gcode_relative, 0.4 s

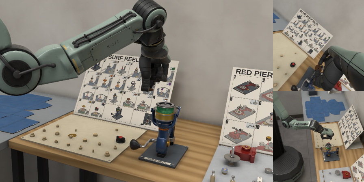R 656 193 210, 0 2 -100, 56 83 2, 12, tips 22 34 129, 24 77 131, 8 54 78, -13 51 69. Base. Camera 360 -660 440, 28 93 -25, 96 -28 5

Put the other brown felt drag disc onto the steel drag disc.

G91 G1 X39.1 Y-29.9 Z2.9 A0.2 B-1.9 C-5.5 S0.0
